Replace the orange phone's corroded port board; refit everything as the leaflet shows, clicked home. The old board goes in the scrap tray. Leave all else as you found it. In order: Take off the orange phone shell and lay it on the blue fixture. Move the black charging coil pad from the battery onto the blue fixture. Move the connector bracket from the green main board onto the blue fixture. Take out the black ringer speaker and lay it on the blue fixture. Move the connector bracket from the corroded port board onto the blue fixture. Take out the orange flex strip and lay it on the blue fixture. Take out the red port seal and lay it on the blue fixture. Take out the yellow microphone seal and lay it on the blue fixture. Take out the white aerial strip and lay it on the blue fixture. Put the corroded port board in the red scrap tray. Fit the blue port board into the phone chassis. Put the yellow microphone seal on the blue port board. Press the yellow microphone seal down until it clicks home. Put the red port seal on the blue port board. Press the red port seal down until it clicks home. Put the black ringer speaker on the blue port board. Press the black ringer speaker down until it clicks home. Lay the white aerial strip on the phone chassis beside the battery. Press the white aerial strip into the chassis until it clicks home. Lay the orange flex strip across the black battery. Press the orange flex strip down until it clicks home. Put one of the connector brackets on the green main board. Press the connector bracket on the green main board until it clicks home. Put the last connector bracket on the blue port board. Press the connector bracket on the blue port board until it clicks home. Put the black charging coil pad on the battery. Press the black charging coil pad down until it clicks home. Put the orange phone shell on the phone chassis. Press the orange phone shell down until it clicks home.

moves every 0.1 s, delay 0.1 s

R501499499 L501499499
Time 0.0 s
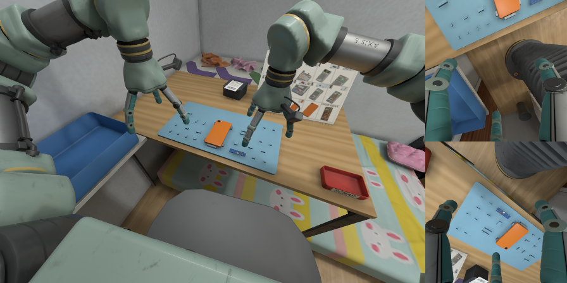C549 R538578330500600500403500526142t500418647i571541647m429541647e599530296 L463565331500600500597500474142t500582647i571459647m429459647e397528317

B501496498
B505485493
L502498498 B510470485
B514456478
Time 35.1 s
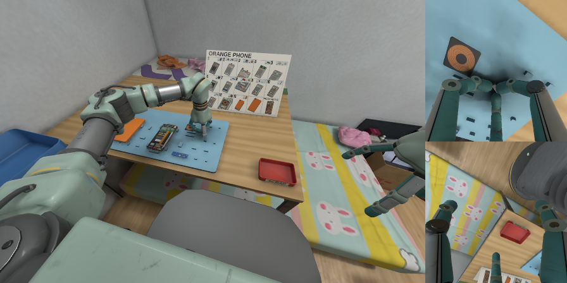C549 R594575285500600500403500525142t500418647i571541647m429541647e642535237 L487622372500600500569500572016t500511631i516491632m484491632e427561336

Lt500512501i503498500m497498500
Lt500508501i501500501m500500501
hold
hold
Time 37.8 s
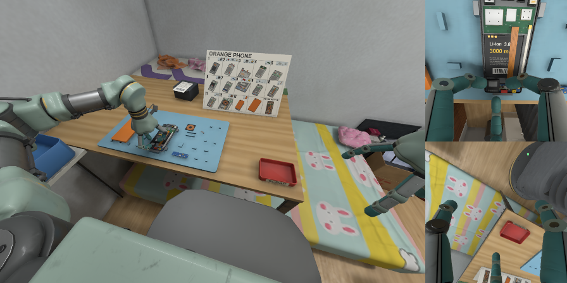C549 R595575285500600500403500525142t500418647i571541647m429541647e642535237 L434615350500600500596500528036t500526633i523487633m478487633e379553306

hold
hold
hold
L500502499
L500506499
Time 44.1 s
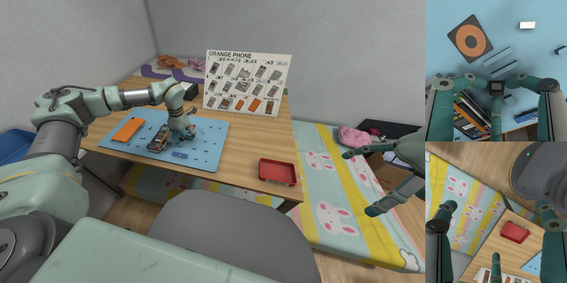C549 R594575285500600500403500525142t500418647i571541647m429541647e642535237 L464622362500600500597500475036t500526633i523487633m478487633e403556326

L493483495499496500500
L482481488498489501500
L470483480497481501500
L456486471496472502500
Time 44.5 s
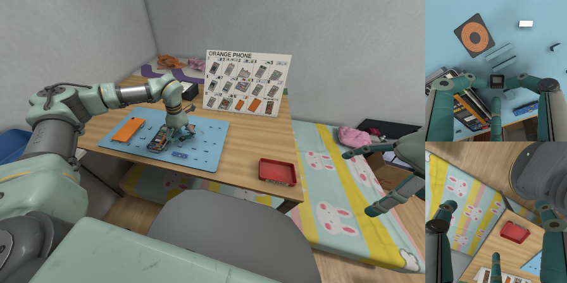C549 R594575285500600500403500525142t500418647i571541647m429541647e642535237 L462617360500600499598500480036t500526633i523487633m478487633e400553324

L448491466495467503500
L450495467495468503500
L457499472496473503500
L469502479497480502500
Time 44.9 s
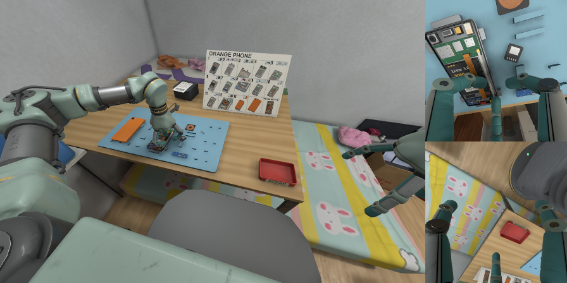C549 R594575285500600500403500525142t500418647i571541647m429541647e642535237 L446615350499600494599502515036t500526633i523487633m478487633e388553315

L479503485498486502500
L487503491
L494501495499496501500
hold
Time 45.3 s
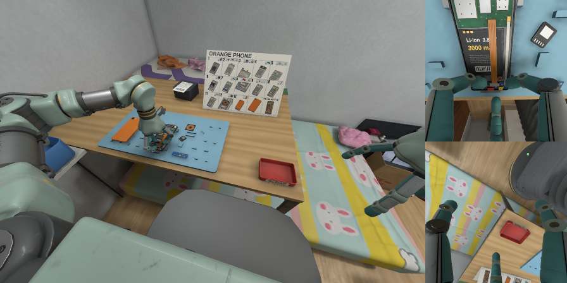C549 R595575285500600500403500525142t500418647i571541647m429541647e642535237 L441616347498600492596504527036t500526633i523487633m478487633e384553312

hold
hold
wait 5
L501500500t500495500i495503500m505502500
L501503501
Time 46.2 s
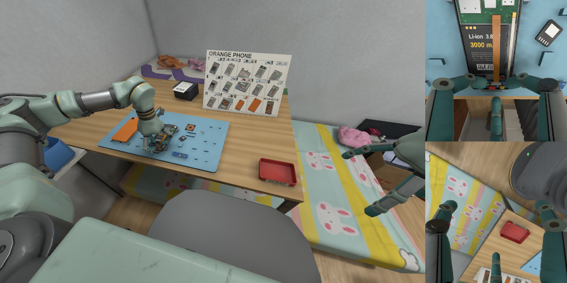C549 R594575285500600500403500525142t500418647i571541647m429541647e642535237 L441616347498600492596505527032t500524633i521488633m479488633e384553312

L501504501t500495500i495503499m504503500
L500505500t500497500i496502499m504503500
L500504500t500497500
Lt500500499i497501498m503501498
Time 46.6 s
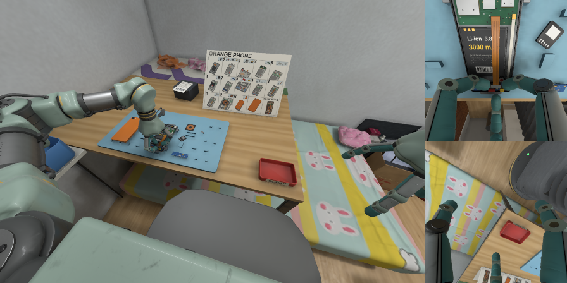C549 R594575285500600500403500525142t500418647i571541647m429541647e642535237 L441618347498600492596505527022t500519633i516491632m484491633e384554312

L500502499t500499500i499500500m501500500
Lt500499499i498501499m503501499
Lt500499501i500500501m500500501
Lt500499499i498501499m502502499
